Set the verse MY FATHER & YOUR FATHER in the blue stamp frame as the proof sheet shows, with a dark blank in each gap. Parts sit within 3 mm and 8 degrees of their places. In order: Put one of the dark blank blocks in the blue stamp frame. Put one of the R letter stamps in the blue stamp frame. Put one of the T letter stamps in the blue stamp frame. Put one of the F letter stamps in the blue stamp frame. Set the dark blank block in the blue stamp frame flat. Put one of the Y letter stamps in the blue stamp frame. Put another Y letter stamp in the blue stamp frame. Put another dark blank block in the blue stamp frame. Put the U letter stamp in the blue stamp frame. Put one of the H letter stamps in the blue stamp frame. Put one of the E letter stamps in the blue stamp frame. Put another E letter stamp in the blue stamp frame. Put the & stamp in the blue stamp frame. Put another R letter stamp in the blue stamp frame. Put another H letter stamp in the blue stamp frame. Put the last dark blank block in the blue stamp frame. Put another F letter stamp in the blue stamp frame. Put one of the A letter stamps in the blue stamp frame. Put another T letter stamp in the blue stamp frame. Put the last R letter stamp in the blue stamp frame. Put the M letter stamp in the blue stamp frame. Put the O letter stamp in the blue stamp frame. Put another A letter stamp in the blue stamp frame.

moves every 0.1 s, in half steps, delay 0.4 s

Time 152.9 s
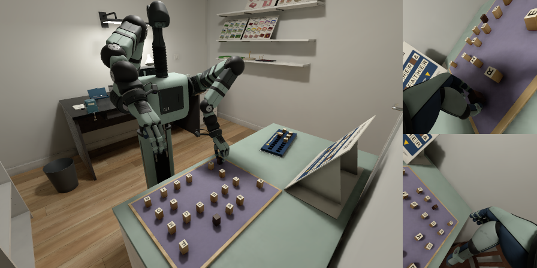C527 R467567366500600501566501425081t513490603i518589604m503590605r489590602e440493446 L523634441500600500441500580013t513479604i513443605m505464562r492466556e539529478

Lt500496499i500504499m500500499r500500499
Lt500490497i501510497m500500498r500500497
Lt501485495i502515495m500500497
Lm500500497r500500497
Lt502485495i503516494m500500497
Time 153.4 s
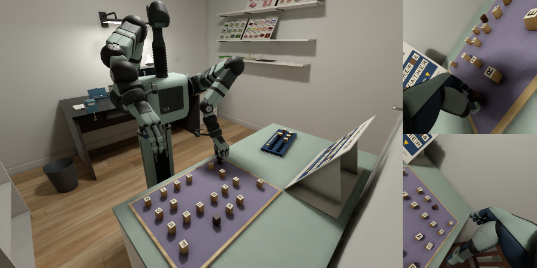C527 R467567366500600501566501425081t513490603i518589604m503590605r489590602e440493446 L523634441500600500441500580009t513476604i513445605m505464562r492466556e539530478

Lm500500497r500500498
L500496502t501485495r500500498
L500488502i502515495m500500497r500500498
L500476502
